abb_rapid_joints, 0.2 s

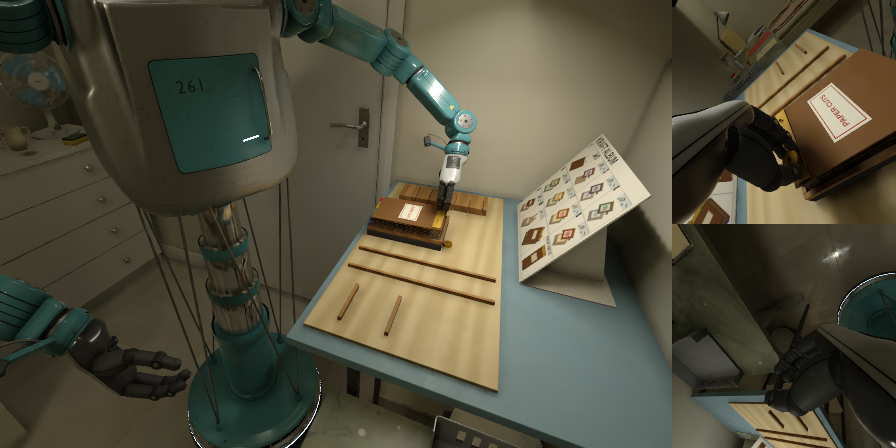R joints 49 66 -112 102 -90 -16 -31, 369 -242 116, 70 72 -2, -4 1 -100, 24, tips 15 27 124, 21 67 125, 5 66 125. L joints 18 74 -54 63 -40 52 72, 317 520 91, 1 0 -100, -52 85 0, 17, tips 15 -30 124, 24 -61 125, 6 -62 125. Torso joints 479. Base. Camera 741 -268 540, -64 57 -52, 67 74 -1
T_ROB_R: MoveAbsJ [49.2,66.0,-111.7,102.0,-90.5,-15.8,-31.2], vmax, fine, tool0;
T_ROB_R: g_MoveTo 24.2;
T_ROB_R: Set_thumb [14.7,27.3,124.5];
T_ROB_R: Set_index [21.5,66.6,125.1];
T_ROB_R: Set_middle [4.6,66.2,125.3];
T_ROB_L: MoveAbsJ [18.4,73.6,-53.9,62.7,-40.3,51.7,72.1], vmax, fine, tool0;
T_ROB_L: g_MoveTo 16.6;
T_ROB_L: Set_thumb [15.5,-30.0,123.7];
T_ROB_L: Set_index [24.2,-60.8,125.0];
T_ROB_L: Set_middle [5.8,-62.3,125.3];
Set_torso [479.4];
Set_base [0.0,0.0,0.0];

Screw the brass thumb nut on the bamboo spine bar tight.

T_ROB_R: MoveAbsJ [49.1,66.0,-111.7,102.0,-90.4,-15.8,-31.3], vmax, fine, tool0;
T_ROB_R: g_MoveTo 24.6;
T_ROB_R: Set_thumb [14.7,27.4,124.5];
T_ROB_R: Set_index [21.3,67.0,125.2];
T_ROB_R: Set_middle [4.6,65.6,125.3];
T_ROB_L: MoveAbsJ [29.8,65.6,-56.1,49.1,-53.3,72.1,58.4], vmax, fine, tool0;
T_ROB_L: g_MoveTo 1.6;
T_ROB_L: Set_thumb [14.7,-37.7,122.0];
T_ROB_L: Set_index [23.5,-57.1,124.0];
T_ROB_L: Set_middle [5.8,-56.8,122.9];
Set_base [-0.1,0.0,0.0];
